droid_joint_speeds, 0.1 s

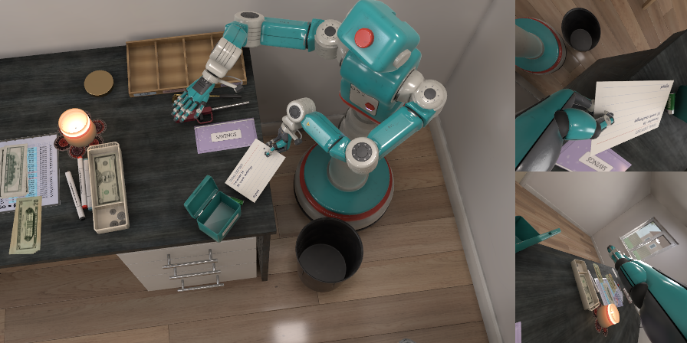R joints 89 67 -46 96 62 -75 28, 445 -291 981, 33 -3 -94, 94 -8 33, 21, tips 37 68 49, 18 97 62, 3 101 68, -11 96 64, -27 82 55. L joints 85 -7 -93 94 40 -89 -107, 361 -128 797, 87 -38 -31, 21 -28 94, 0, tips 11 -28 81, 14 -33 83, 4 -31 82, -9 -29 80, -17 -30 72. Torso joints 222. Camera 912 260 2253, -31 -24 -92, -61 79 0

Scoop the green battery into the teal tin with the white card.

[0.00, 0.00, 0.00, 0.00, 0.00, 0.00, 0.00, 0.67, 0.000, 0.000, 0.000, 0.000, 0.000, 0.000, 0.000, 0.000, 0.000, 0.000, 0.000, 0.000, 0.000, 0.000, 0.000, -0.05, 0.02, -0.01, -0.04, 0.00, 0.07, 0.00, 1.00, 0.000, 0.000, 0.000, 0.000, 0.000, 0.000, 0.000, 0.000, 0.000, 0.000, 0.000, 0.000, 0.000, 0.000, 0.000, -0.001]
